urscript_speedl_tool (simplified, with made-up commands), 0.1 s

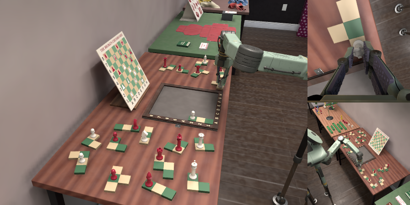R 379 677 1328, 0 100 0, 79 0 -62, 19. Base. Camera 731, 0 53 85, 100 -1 0

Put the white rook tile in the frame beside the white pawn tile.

speedl(in_tool([0.002, -0.001, -0.117, 0.00, 0.00, 0.00]), a=5)
rq_move(255)
set_base([0.000, 0.000, 0.00])
